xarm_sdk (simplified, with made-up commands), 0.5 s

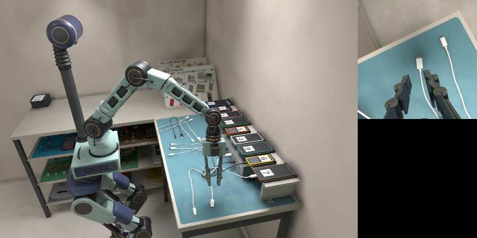R 497 -347 101, -7 -30 -95, -97 22 0, 28. Base. Camera 191 -1113 871, 18 85 -49, 97 -23 -4
arm.set_servo_cartesian([497.2, -347.4, 100.9, 180.0, -17.8, -102.9])
arm.set_gripper_position(173)
base.move(0.0, 0.0, 0.0)

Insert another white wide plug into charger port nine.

arm.set_servo_cartesian([482.6, -376.3, 57.7, 179.9, -17.7, -111.1])
